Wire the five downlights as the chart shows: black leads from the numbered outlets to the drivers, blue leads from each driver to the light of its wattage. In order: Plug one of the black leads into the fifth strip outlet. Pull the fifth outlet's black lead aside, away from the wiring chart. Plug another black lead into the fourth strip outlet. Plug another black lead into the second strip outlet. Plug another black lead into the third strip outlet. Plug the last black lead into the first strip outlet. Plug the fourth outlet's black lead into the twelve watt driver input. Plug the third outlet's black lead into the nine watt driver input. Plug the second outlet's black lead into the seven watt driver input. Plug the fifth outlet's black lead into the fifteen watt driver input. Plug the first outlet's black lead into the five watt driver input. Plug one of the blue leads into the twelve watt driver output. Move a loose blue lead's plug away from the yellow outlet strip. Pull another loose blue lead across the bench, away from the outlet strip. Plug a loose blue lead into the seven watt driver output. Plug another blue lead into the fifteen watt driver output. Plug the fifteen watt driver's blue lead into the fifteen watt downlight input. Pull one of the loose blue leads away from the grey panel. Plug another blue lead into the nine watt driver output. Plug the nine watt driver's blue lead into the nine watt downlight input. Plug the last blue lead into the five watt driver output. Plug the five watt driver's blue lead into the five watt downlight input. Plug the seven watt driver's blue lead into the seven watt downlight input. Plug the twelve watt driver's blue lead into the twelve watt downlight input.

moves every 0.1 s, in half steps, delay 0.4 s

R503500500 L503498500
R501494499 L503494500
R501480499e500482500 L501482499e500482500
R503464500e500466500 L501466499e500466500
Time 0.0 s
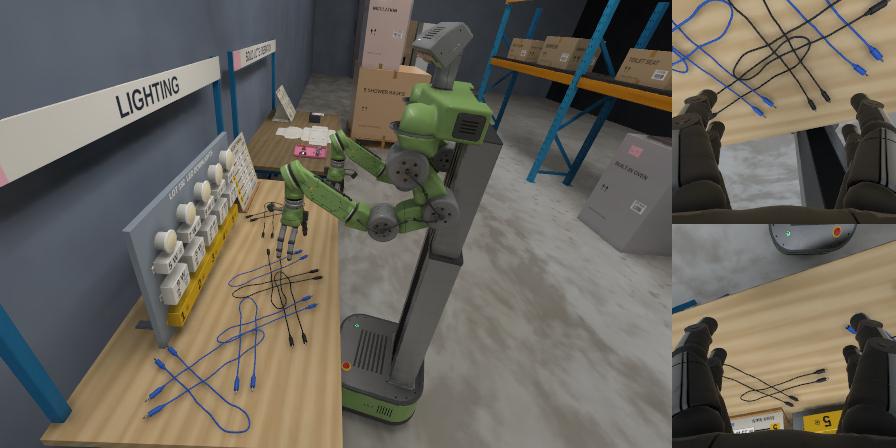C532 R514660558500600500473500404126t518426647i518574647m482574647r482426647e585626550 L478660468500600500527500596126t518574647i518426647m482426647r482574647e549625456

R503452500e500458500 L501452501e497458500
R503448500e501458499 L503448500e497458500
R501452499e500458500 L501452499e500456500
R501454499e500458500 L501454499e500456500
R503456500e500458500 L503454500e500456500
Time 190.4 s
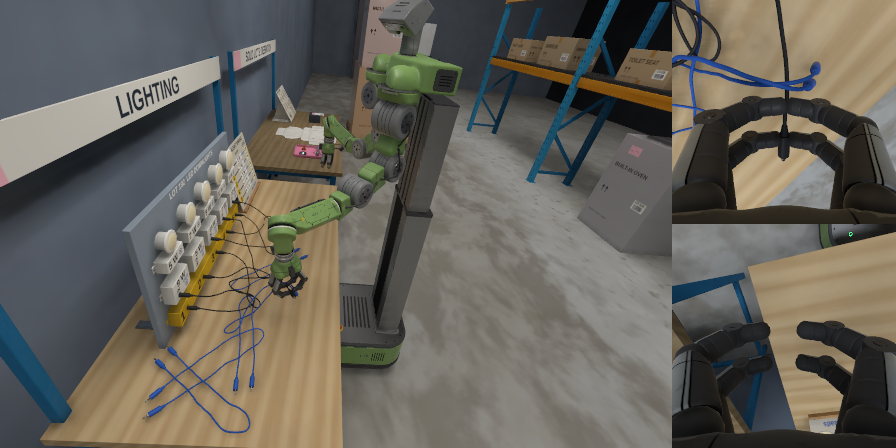C532 R505677684500600500483500401022t518481631i518519631m482519631r482480631e548623621 L479686438508600505584491553000t518508631i518495631m482490630r482512630e529616489

L503460506500540506500
L503470503501528504500
L501482501503518503500
L501490501501508501500
L503496500
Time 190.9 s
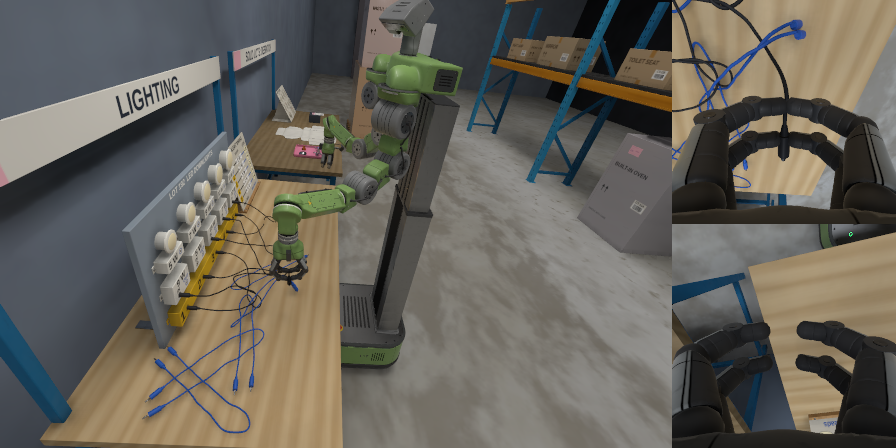C532 R505678684500600500483500401022t518481631i518519631m482519631r482480631e548623621 L478673440502600500599498510000t518508631i518495631m482490630r482512630e533615493

hold
hold
hold
L505502506500512500500
L506504513497528500500
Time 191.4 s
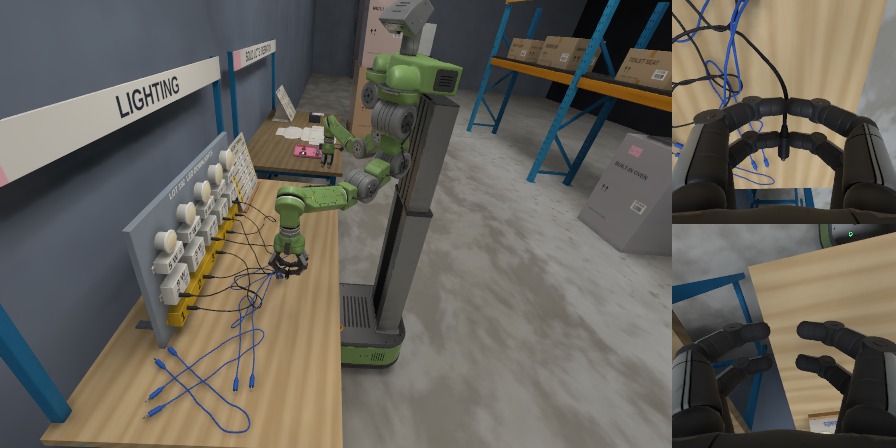C532 R505677684500600500483500401022t518481631i518519631m482519631r482480631e548623621 L478668441500600500600500494000t518508631i518495631m482490630r482512630e534614494

L509508519496544501500
L512510522496554501500
L512512522494560503500
L512512522494560503500
L510512523497560503500
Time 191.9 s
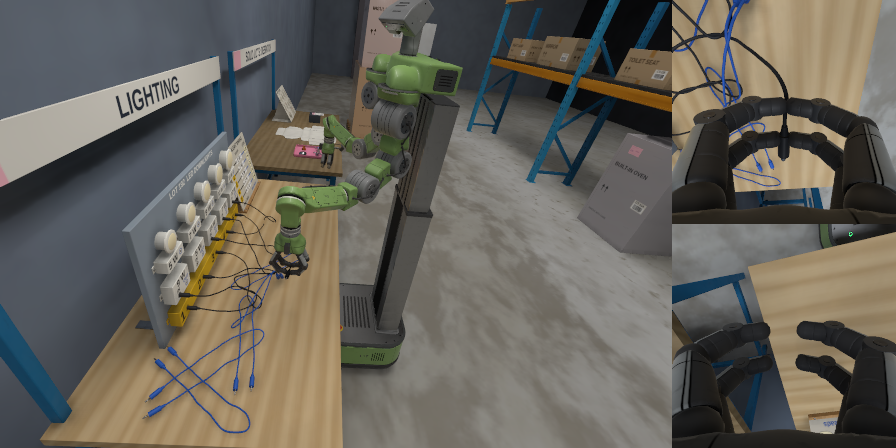C532 R505677684500600500483500401022t518481631i518519631m482519631r482480631e548623621 L479669442500600500599500484000t518508631i518495631m482490630r482512630e534615495

L509510522496560504500
L510512520496560504500
L509512519497562506500e520522517
L508512517498562504500
L508510517498560504500
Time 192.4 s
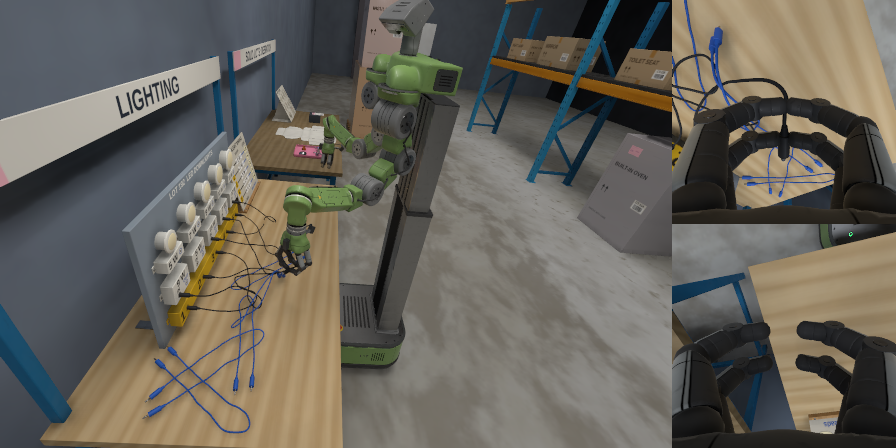C532 R505678684500600500483500401022t518481631i518519631m482519631r482480631e548623621 L481672448496600496576500435000t518508631i518495631m482490630r482512630e540620501

L506510516500554506500
L504510513500544506500
L504506510500532503500
L503502506500520503500
L503502503500510500500
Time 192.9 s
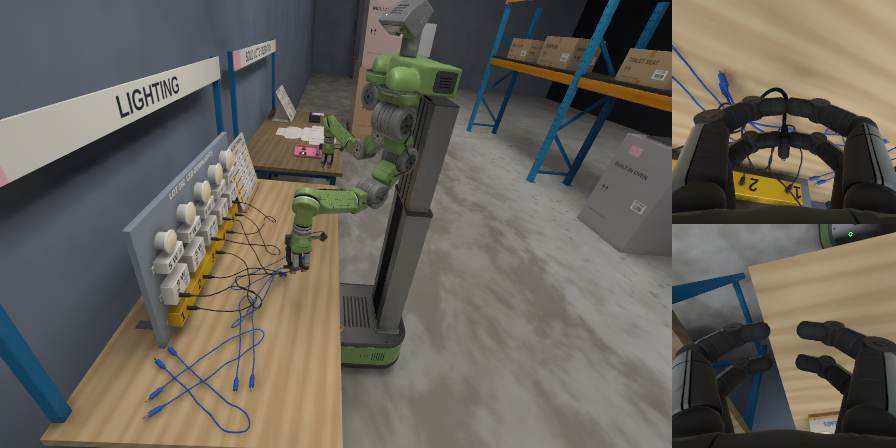C532 R505677684500600500483500401022t518481631i518519631m482519631r482480631e548624621 L483676454489599497523500403000t518508631i518495631m482490630r482512630e546626507

hold
hold
hold
hold
B501501500
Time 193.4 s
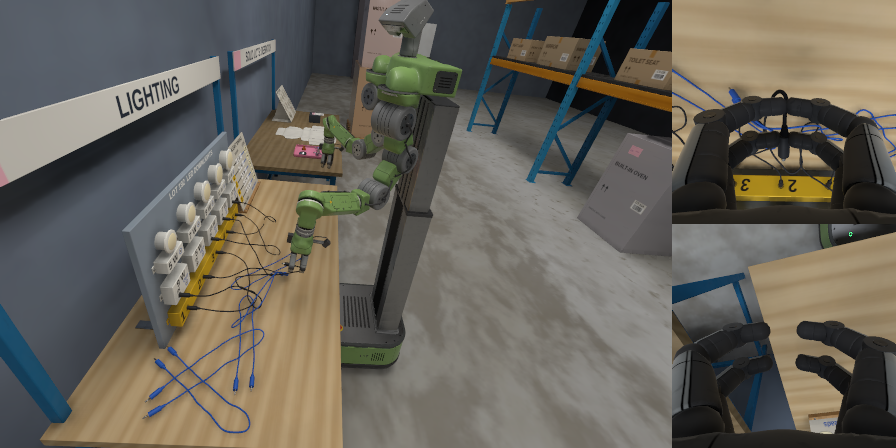C532 R505678684500600500483500401022t518481631i518519631m482519631r482480631e548624621 L483677456486599500501500400000t518508631i518495631m482490630r482512630e547627508

B503501500
B505502500
B506502500
B507503500
B507503500
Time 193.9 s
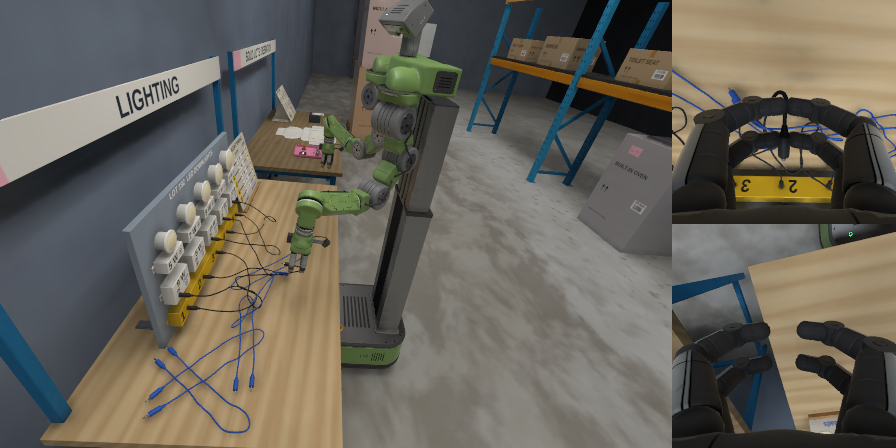C532 R505678684500600500483500401022t518481631i518519631m482519631r482480631e548624621 L483677455487599500501500400000t518508631i518495631m482490630r482512630e547627507

B508504499
B509504499
B509504500
B509504500
B509504500
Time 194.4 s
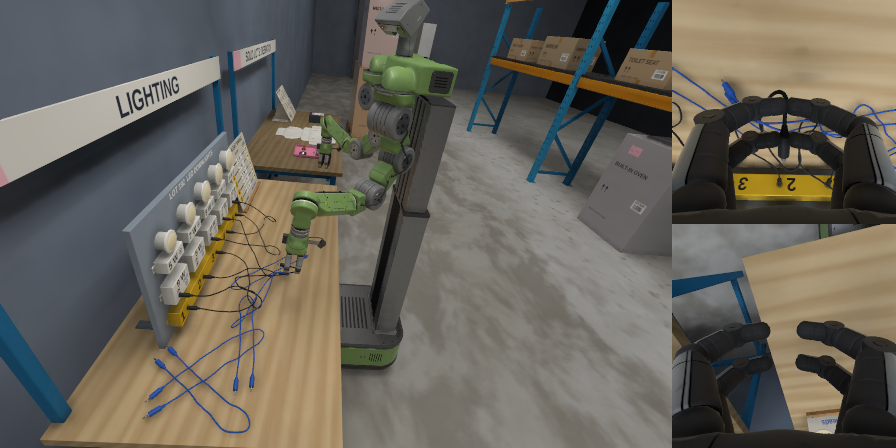C532 R501678683500600500483500402022t518481631i518519631m482519631r482480631e545624619 L479677454487599500501500400000t518508631i518495631m482490630r482512630e544627506

B509504500
B509504500
B508504499
B507503499
B506502500
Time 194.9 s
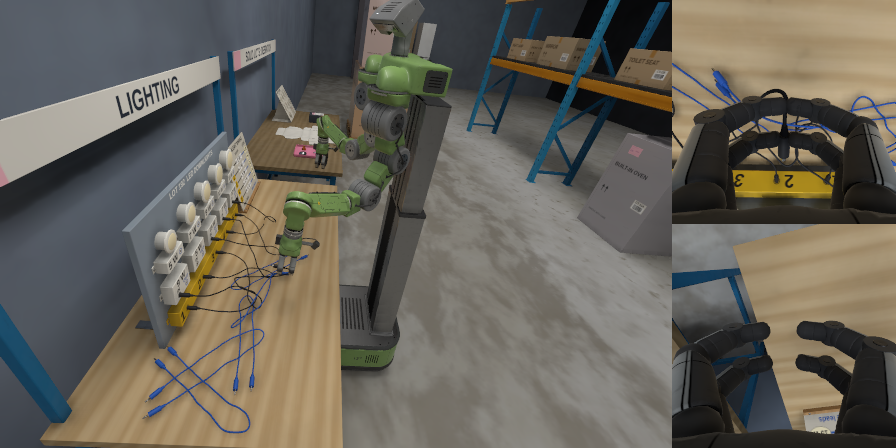C532 R496678680500600500483500402022t518481631i518519631m482519631r482480631e539624617 L474677452487599500500500400000t518508631i518495631m482490630r482512630e538627503

B505502500
hold
B502501500
hold
B502501500
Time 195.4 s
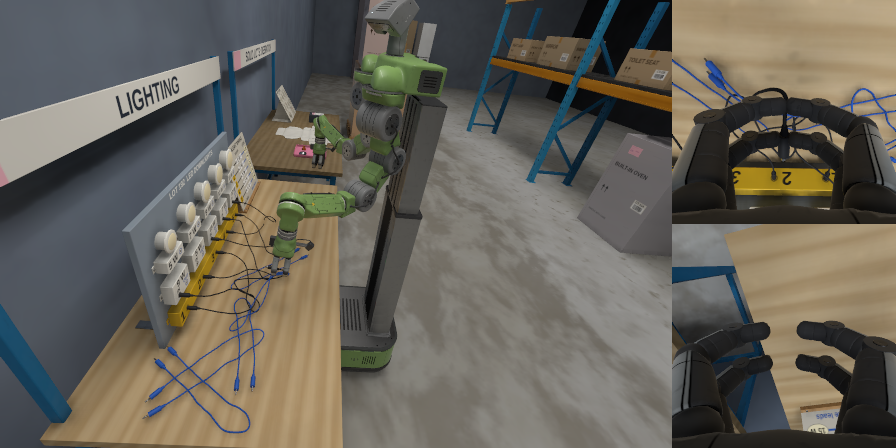C532 R493677679500600500483500402022t518481631i518519631m482519631r482480631e536624616 L470677450487599500500500400000t518508631i518495631m482490630r482512630e535627502

B504502500
B506503500
B507503500
B505502500
hold
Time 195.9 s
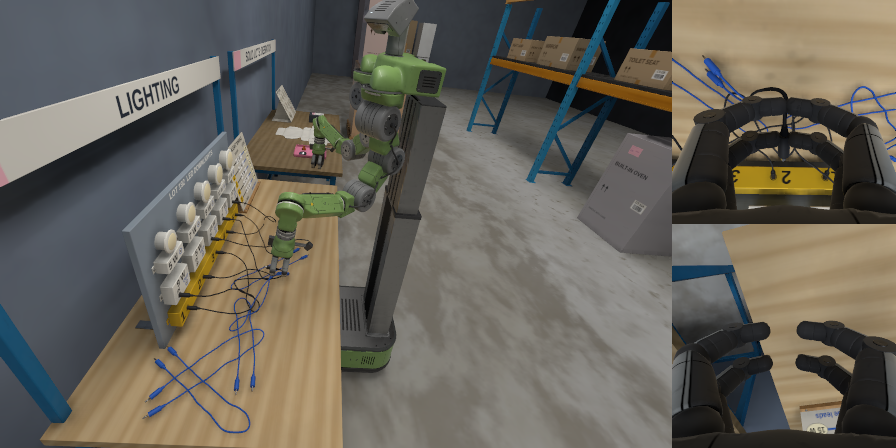C532 R492677678500600500482500402022t518481631i518519631m482519631r482480631e535624615 L469677450487599500500500400000t518508631i518495631m482490630r482512630e533627501

hold
hold
hold
hold
L477494499
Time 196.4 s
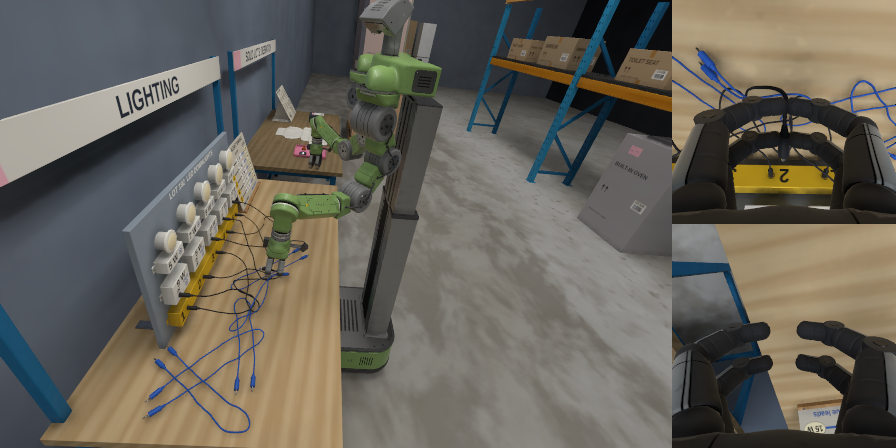C532 R489678677500600500483500402022t518481631i518519631m482519631r482480631e532624614 L466678448487599500500500400000t518508631i518495631m482490630r482512630e531627500

L456488499
L432482500
L415482502
L405486503
L404496501500500503500
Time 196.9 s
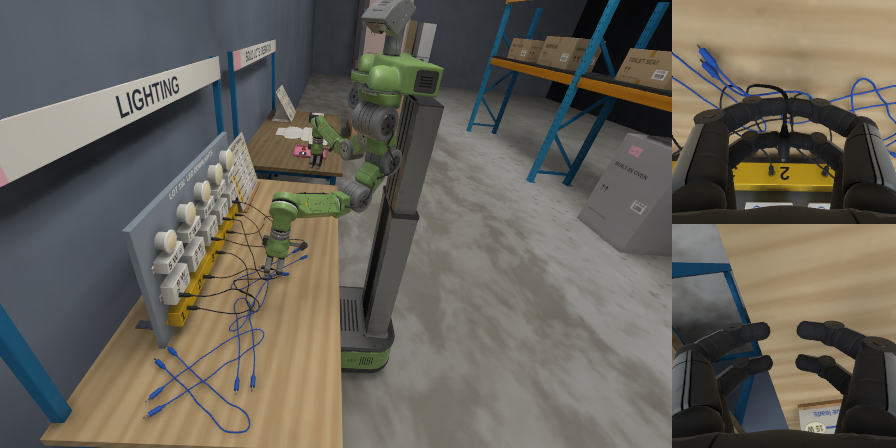C532 R490678677500600500482500402022t518481631i518519631m482519631r482480631e532624614 L462676449487599500500500400000t518508631i518495631m482490630r482512630e528626498

L404504501
L407510501
L416512500
L429512500
L450508499
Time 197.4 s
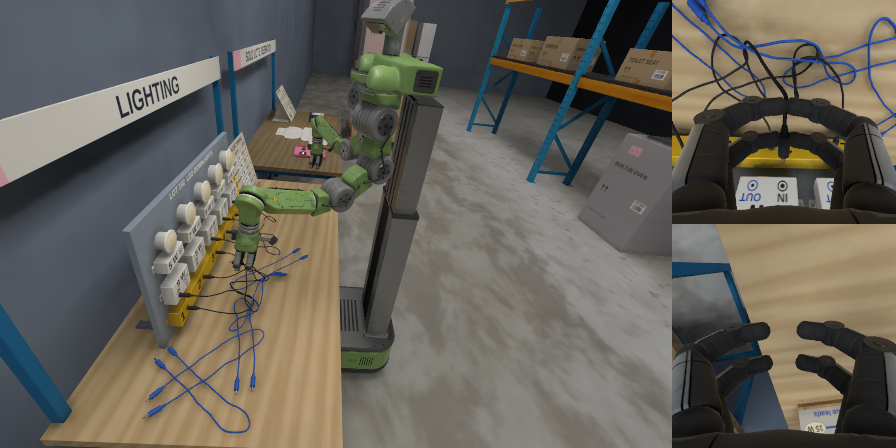C532 R489678677500600500482500402022t518481631i518519631m482519631r482480631e532624614 L439674449487599500500500400000t518508631i518495631m482490630r482512630e514623491

L469504499
hold
L499498501
L501498501
hold
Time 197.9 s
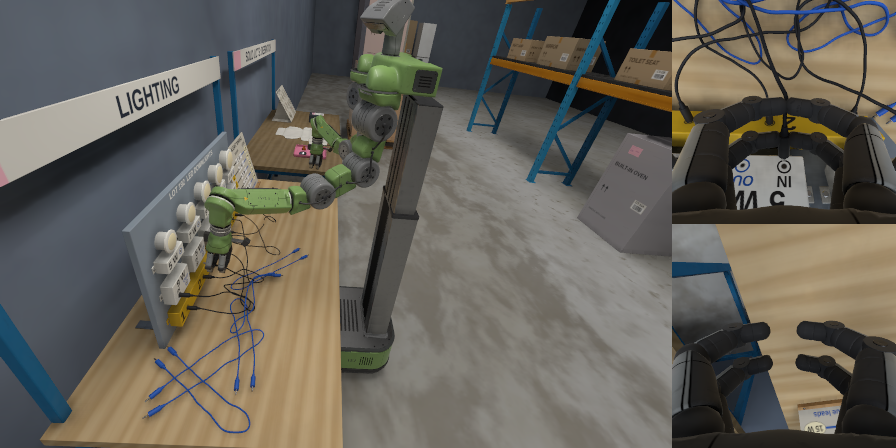C532 R489678677500600500482500402022t518481631i518519631m482519631r482480631e532624614 L419677449487599500500500400000t518508631i518495631m482490630r482512630e497618485

hold
hold
hold
L499500499
L496502498
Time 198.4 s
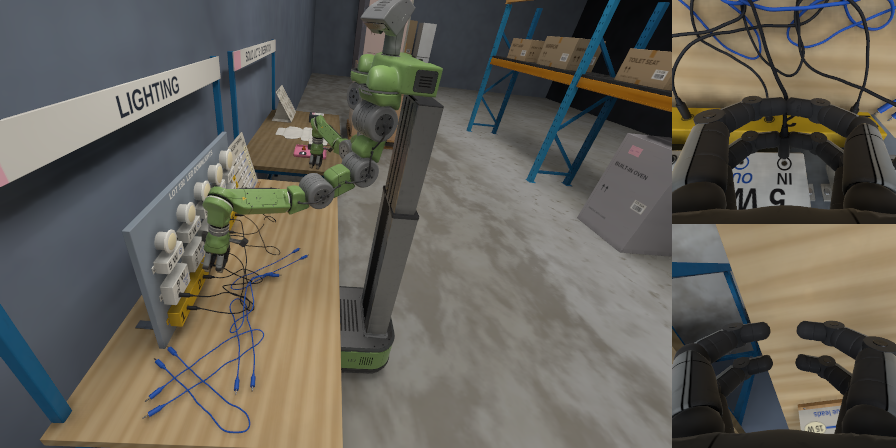C532 R489677677500600500482500402022t518481631i518519631m482519631r482480631e532624614 L418678449486599500500500400000t518508631i518495631m482490630r482512630e496617485

L493502498
L493500498
L493498498
L496500501
L496498501
L496496501
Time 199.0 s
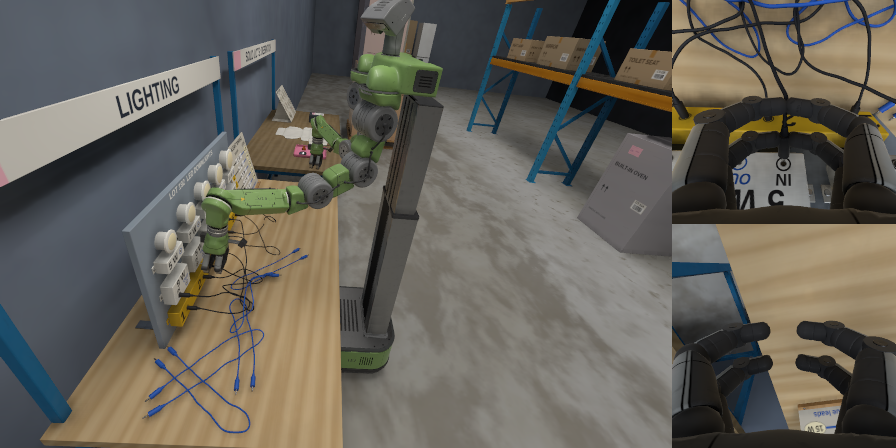C532 R489677677500600500482500402022t518481631i518519631m482519631r482480631e532624614 L417678449486599500500500400000t518508631i518495631m482490630r482512630e494617484

L494494500
L494492500
L493488498
R500500500 L492486500
L489488499
